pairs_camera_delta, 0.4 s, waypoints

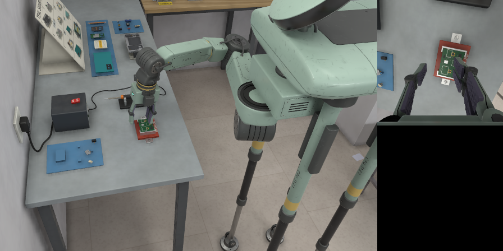R -170 -27 1285, -21 69 69, 89 -16 43, 54. Base. Camera 921, 6 -74 -67

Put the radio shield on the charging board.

position x=-46 y=+4 z=-40 rotation rx=+12.1 ry=-26.8 rz=-6.9 grip=-24
